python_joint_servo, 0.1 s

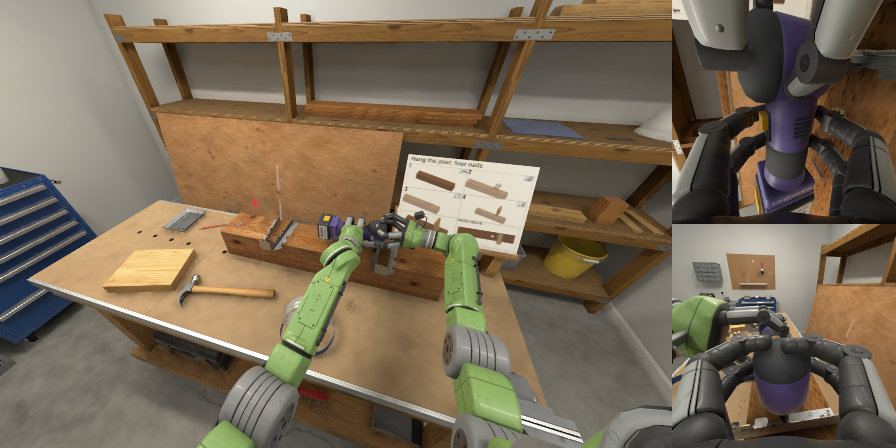R joints 21 21 43 35 119 -101 38, 691 -167 243, 46 89 -1, 89 -46 3, 8, tips 18 -19 129, 18 5 122, -18 34 139, -18 -39 141. L joints -29 1 66 42 -3 -48 32, 711 -108 212, 88 -29 -36, -36 6 -93, 45, tips 19 38 146, 18 -22 145, -18 -24 145, -18 32 146. Torso joints 751. Base. Camera 113 -5 711, 79 -4 -62, -5 -100 0
right.servo_j([0.367, 0.361, 0.743, 0.613, 2.085, -1.758, 0.664])
right.gripper.move(0.008)
right.move_thumb(0.018, -0.019, 0.129)
right.move_index(0.018, 0.005, 0.122)
right.move_middle(-0.018, 0.034, 0.139)
right.move_ring(-0.018, -0.039, 0.141)
left.servo_j([-0.512, 0.019, 1.156, 0.725, -0.047, -0.846, 0.554])
left.gripper.move(0.045)
left.move_thumb(0.019, 0.038, 0.146)
left.move_index(0.018, -0.022, 0.145)
left.move_middle(-0.018, -0.024, 0.145)
left.move_ring(-0.018, 0.032, 0.146)
torso.move(0.751)
base.move(0.000, 0.000, 0.000)

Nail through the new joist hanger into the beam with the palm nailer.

right.servo_j([0.364, 0.372, 0.689, 0.581, 2.082, -1.748, 0.611])
right.gripper.move(0.007)
right.move_thumb(0.018, -0.018, 0.129)
right.move_index(0.018, 0.005, 0.123)
right.move_middle(-0.018, 0.008, 0.130)
right.move_ring(-0.018, -0.007, 0.131)
left.servo_j([-0.505, 0.020, 1.160, 0.717, -0.016, -0.858, 0.535])
left.gripper.move(0.030)
left.move_thumb(0.019, 0.007, 0.137)
left.move_index(0.018, 0.011, 0.129)
left.move_middle(-0.019, 0.011, 0.128)
left.move_ring(-0.018, -0.012, 0.127)
torso.move(0.750)
